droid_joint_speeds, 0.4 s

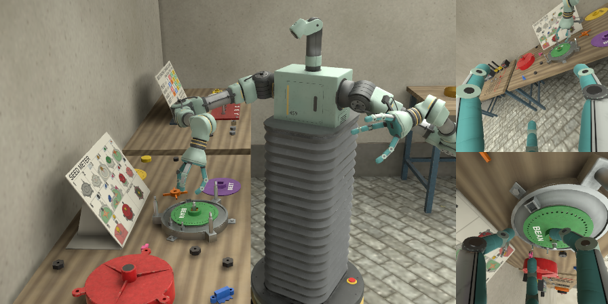R joints 71 45 -74 107 83 -100 15, 586 -235 108, 48 -3 -88, 22 97 9, 66, tips 0 -41 147, 35 21 147, -35 20 147. L joints -28 61 61 135 -87 68 -132, 364 340 333, 71 -64 -29, -69 -72 -11, 142, tips 0 82 147, 71 -41 147, -71 -41 147. Torso joints 372. Base. Camera 1769 741 844, -77 -52 -37, -55 84 -3

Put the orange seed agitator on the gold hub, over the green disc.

[-0.23, 0.33, -0.19, 0.43, -0.90, 0.21, -0.79, 0.53, 0.000, 0.000, 0.000, 0.000, 0.000, 0.000, 0.000, 0.000, 0.000, 0.00, 0.00, 0.00, 0.00, 0.00, 0.00, 0.00, 0.00, 0.000, 0.000, 0.000, 0.000, 0.000, 0.000, 0.000, 0.000, 0.000, 0.000, 0.000, 0.000, 0.000]
